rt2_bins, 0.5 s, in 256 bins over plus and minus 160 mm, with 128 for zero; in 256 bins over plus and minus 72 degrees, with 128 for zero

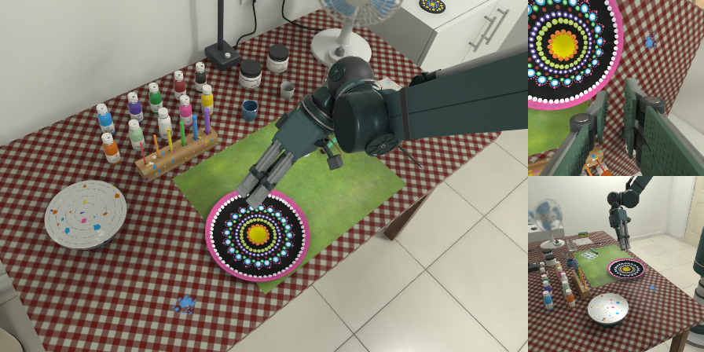R 441 -614 180, 48 37 -80, 40 72 57, 21. Camera 435 -120 948, -1 -57 -82, -99 -11 9

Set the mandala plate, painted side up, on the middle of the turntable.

0 56 110 89 152 115 102 223
